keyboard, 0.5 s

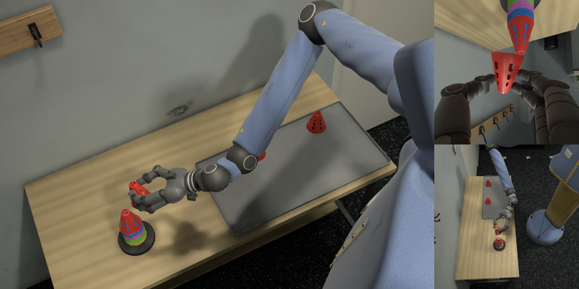R -335 1314 817, -90 41 14, -18 -5 -98, 35, tips 0 -33 176, 15 30 177, -15 20 178. Base. Camera 1570, -6 80 59, 100 8 0

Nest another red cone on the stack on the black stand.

> a45 f7 s27 i7 q5 j9 x15
